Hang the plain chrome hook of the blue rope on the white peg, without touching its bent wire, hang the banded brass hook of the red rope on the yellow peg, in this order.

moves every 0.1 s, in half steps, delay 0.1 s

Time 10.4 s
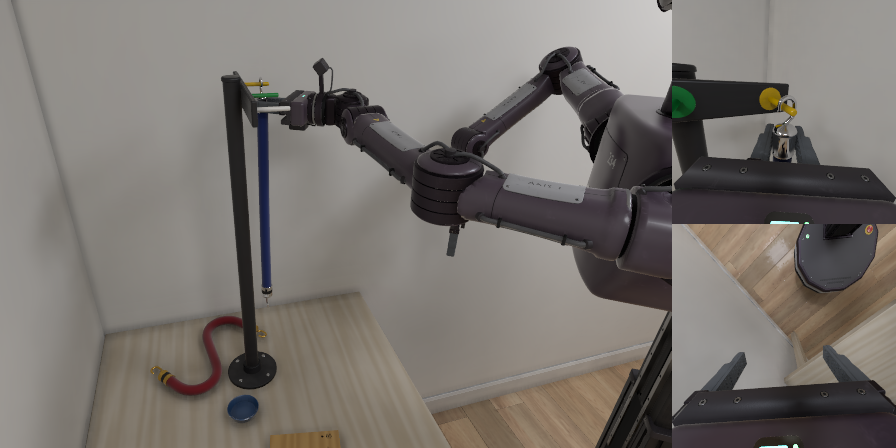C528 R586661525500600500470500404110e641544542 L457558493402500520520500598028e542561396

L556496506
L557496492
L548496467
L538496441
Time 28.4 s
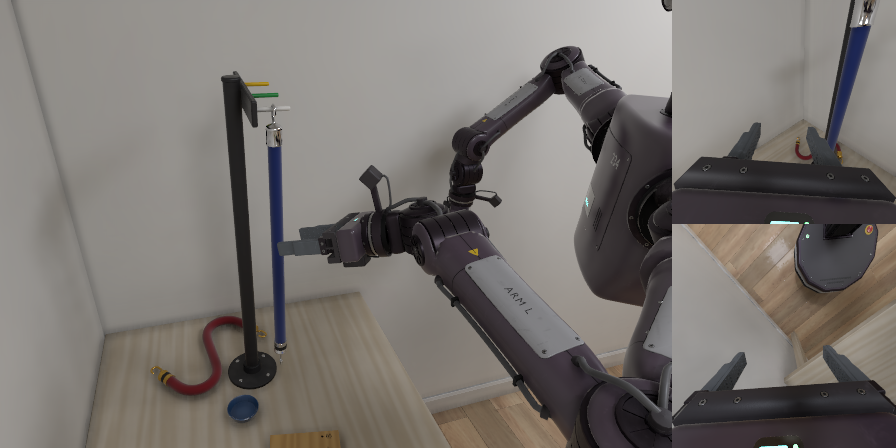C528 R586661525500600500470500404110e641544542 L482597403412536530538517591065e562574304

L456596441490498465500
L456594443493496463500
L456592445493494463500
L456592447493490461500
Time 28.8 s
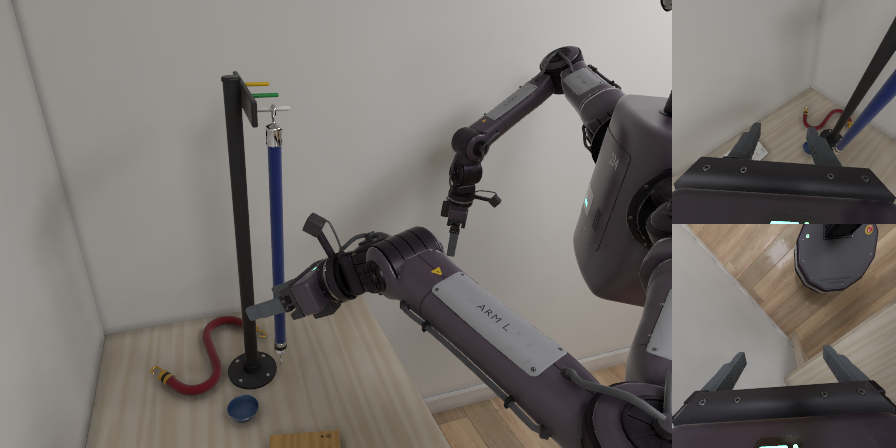C528 R586661525500600500470500404110e641544542 L473616392422558525540513591065e562575304

L456592447495488462500
L456592447497484460500
L458590447497482460500
L463578453499482464500
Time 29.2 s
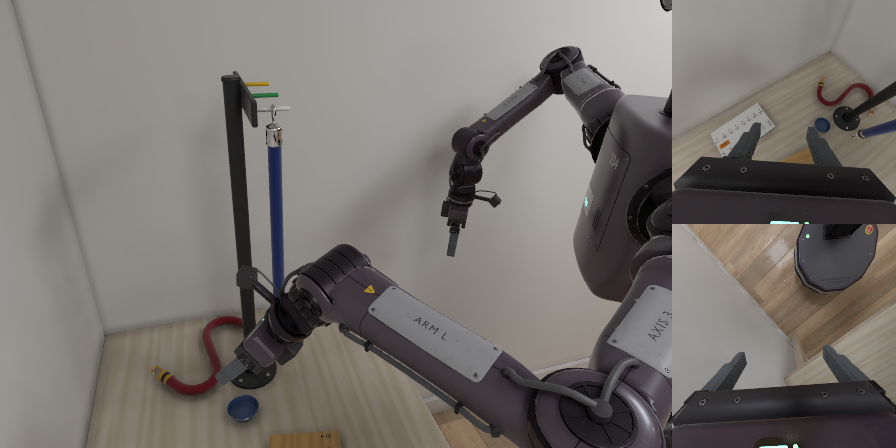C528 R586661525500600500470500404110e641544542 L462637381441579516533505594065e556580312

L471566460498482470500
L480546471498486478500
L489530481499490486500
L495512490
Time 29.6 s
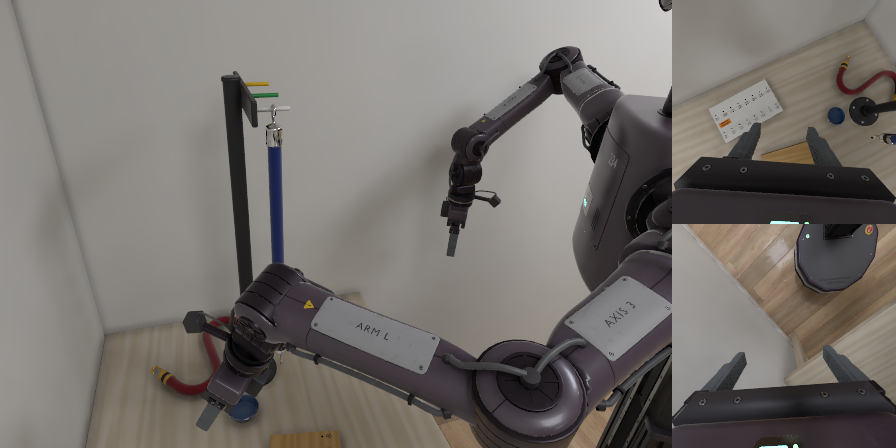C528 R585661525500600500470500404110e641544542 L456650373458590510523500597065e548583323

L500502494
L502498496500500500500
hold
hold
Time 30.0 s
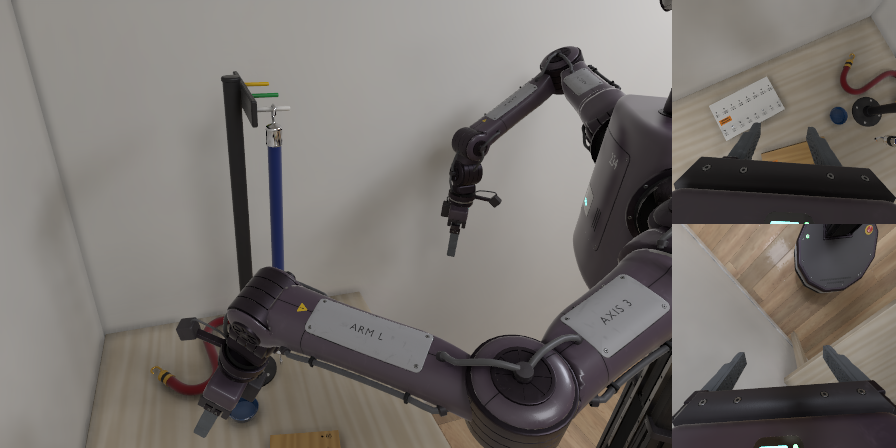C528 R586661525500600500470500404110e641544542 L456651372459591509521500598065e547583325

L502498500
hold
L502498500
L502498500
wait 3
B505502494
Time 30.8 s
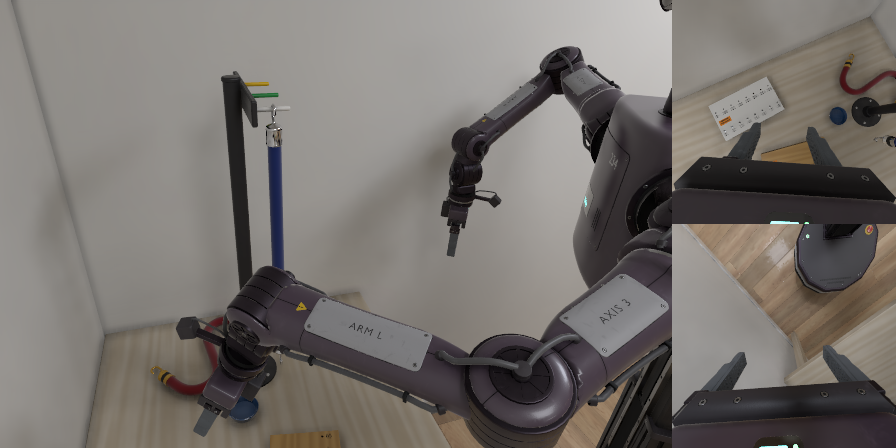C528 R586661525500600500470500404110e641544542 L455651373459591509521500598065e547583325

B513506483
B523510470
B531514459
B538517450
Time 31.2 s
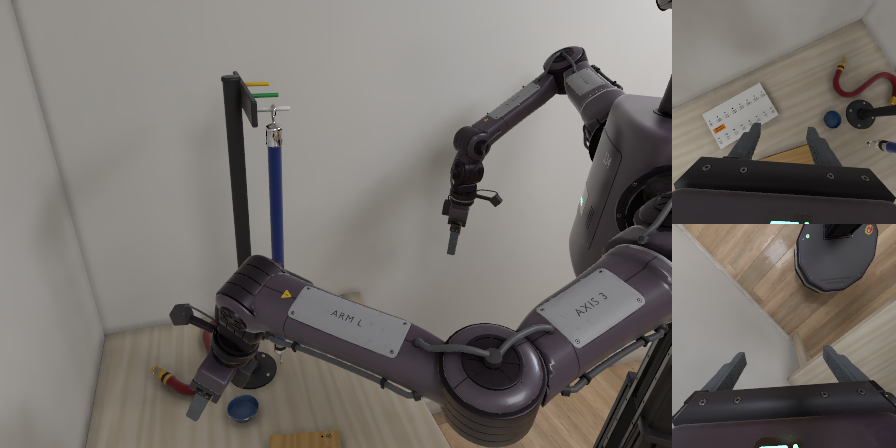C528 R587661527500600500466500406110e641543541 L449650381459591511526500597065e537583330

B543518445
B545518443
B544518443
B540517447
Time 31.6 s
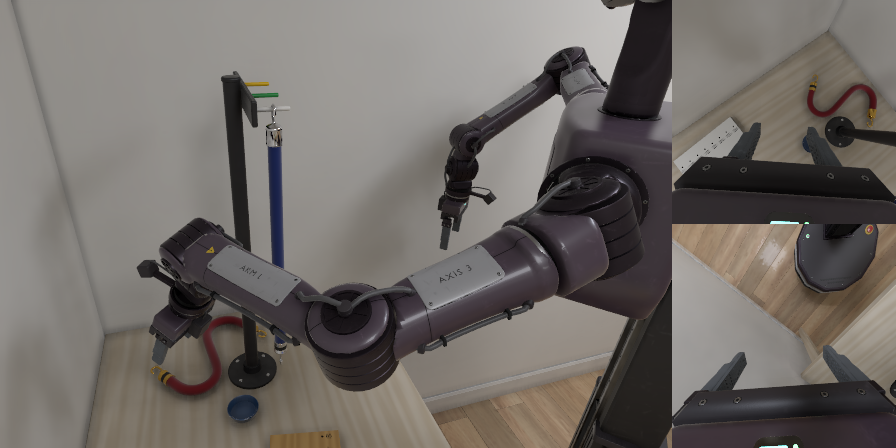C528 R585661534500600500449500414110e644544537 L423652416463591518544500590065e497583352

B535515454
B527512463
B518508475
B509504488
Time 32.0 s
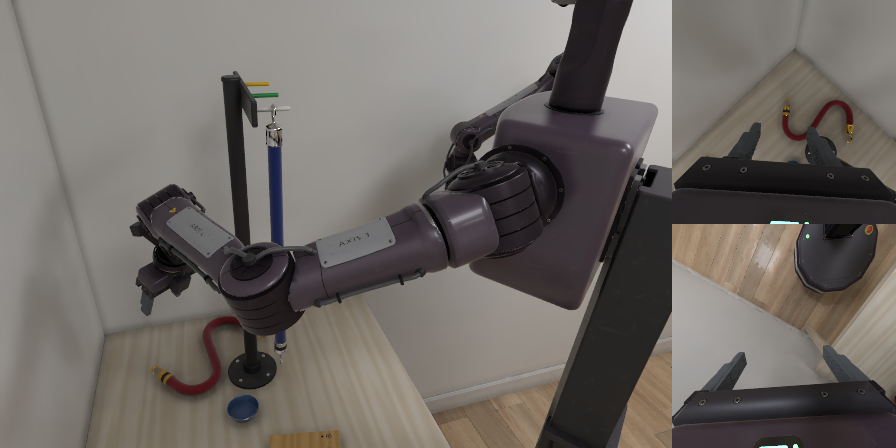C528 R587661539500600500438500421110e646544535 L410652444465591523555500584065e478583367

L508494497
hold
hold
hold
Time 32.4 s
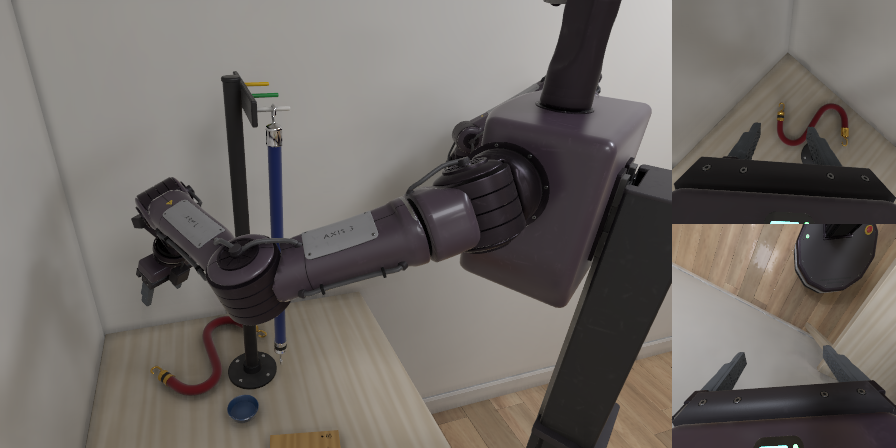C528 R588661539500600500437500422110e645544535 L411651445465591523556500583065e477583368

hold
hold
hold
hold
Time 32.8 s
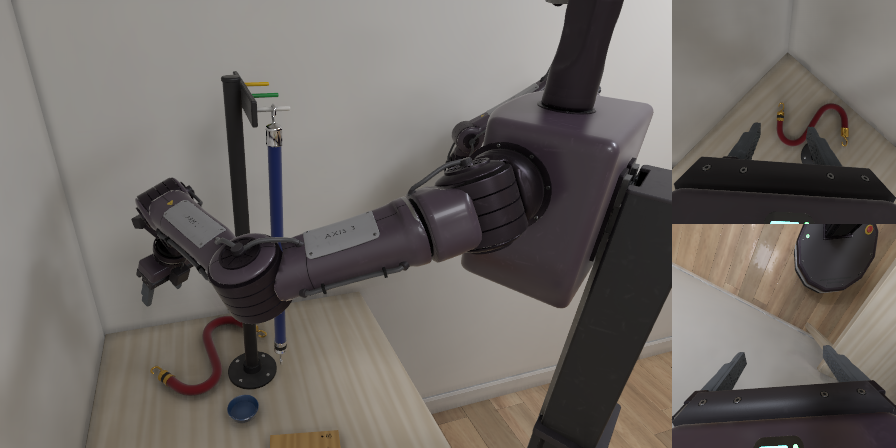C528 R587661539500600500437500422110e645544535 L410651446466591523556500583065e477583368

hold
hold
R502502498 L502502500
R500512500e492510503 L500512500e499514508
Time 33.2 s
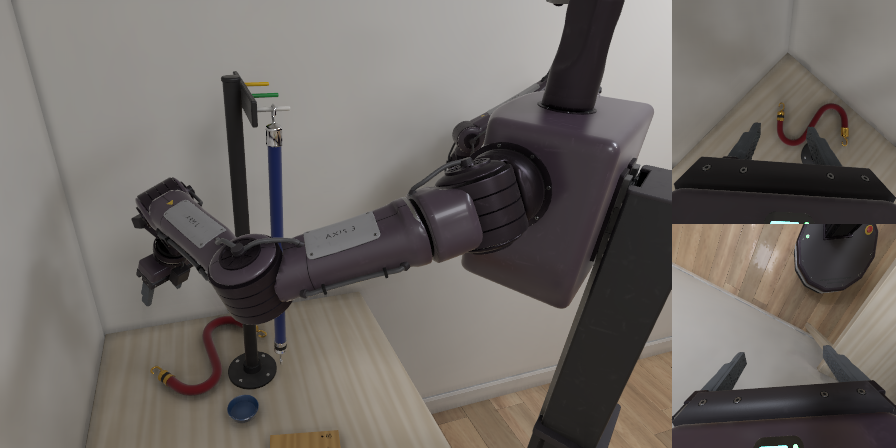C528 R587661539500600500437500422110e645544535 L410651446465591523556500583065e477583368

R502522500e494524502 L500524498e500526506
R502532498e494534502 L502532496e500536506
R502540498e490536503 L502538498e500540506
R502550498e486540505 L502550498e499544508
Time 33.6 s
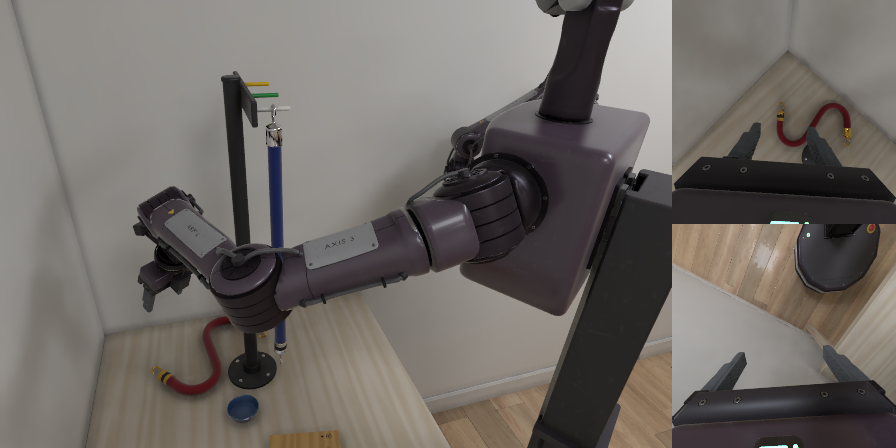C528 R587667539500600500437500422110e644551535 L410657446465591523556500583065e477590368

R502548498e488542505 L502550498e499544508
R502538498e494538502 L502538498e500540506
R502534498e496536502 L502534498e500540506
R502538498e492536501 L502536498e499540508
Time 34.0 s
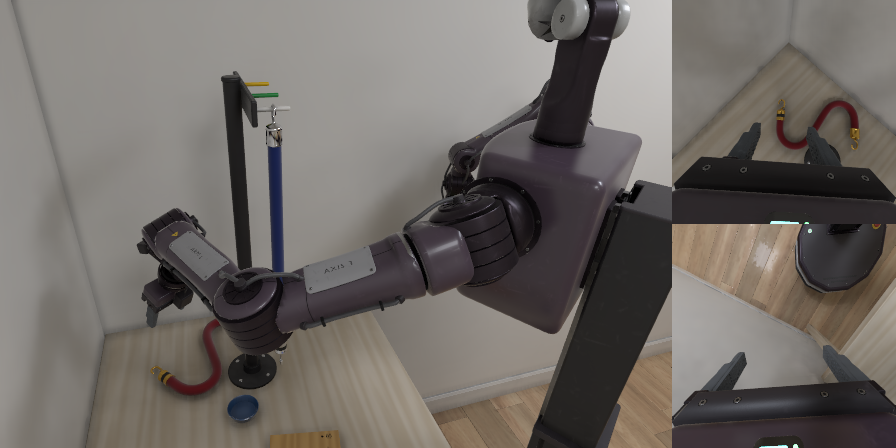C528 R587676539500600500437500422110e644558535 L410667446465591523556500583065e477597368

R502540498e492538503 L502540498e499540508
R502534498e494536502 L500534498e500538506
R502534498e494534502 L500536498e500538506
R502534498e494536502 L502534498e500538506
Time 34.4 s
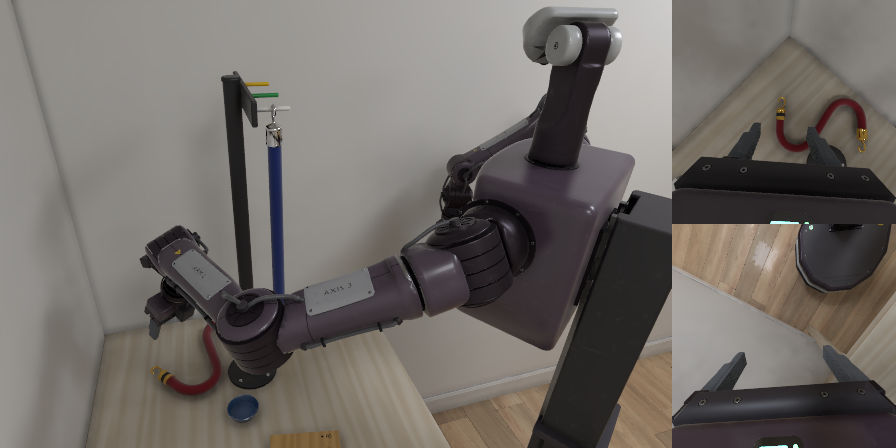C528 R587685539500600500437500422110e644566536 L410675446465591523556500583065e477606368

R504534498e494536502 L502534498e500538506
R502536498e492536501 L502536498e500538506
R502538498e492536501 L502536498e500538506
R502536500e494536502 L502536498e500538506
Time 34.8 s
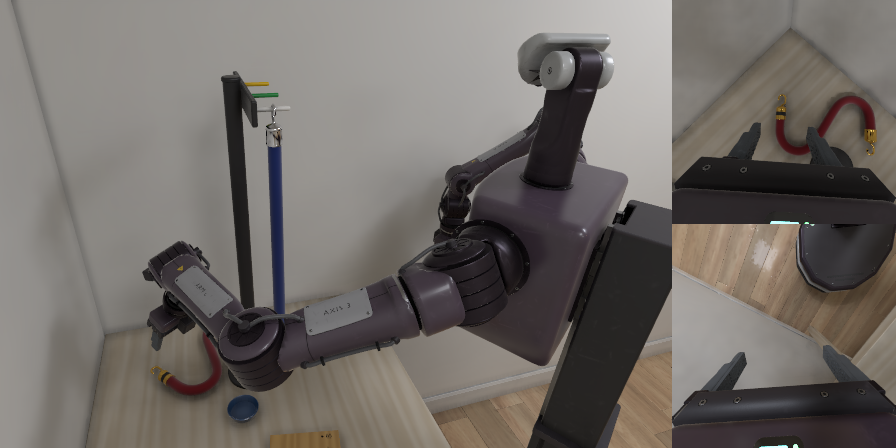C528 R587693539500600500437500422110e644575535 L410684446465591523556500583065e477614368

R502534500e494536502 L500534498e500538506
R502536498e494536502 L502536498e500538506
R502536498e494536502 L502536498e500538506
R502534498e494536502 L502534498e500538506
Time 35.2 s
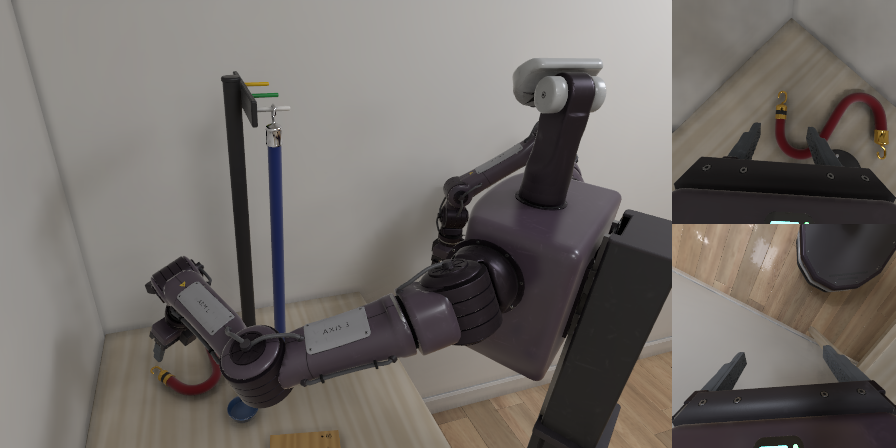C528 R587702539500600500437500422110e644583535 L410692446465591523556500583065e477623368

R502532498e496534502 L500532498e500536506
R502524498e498532500 L502526498e498534506
R502514498e500522498 L502514500e498524506
Re496510500
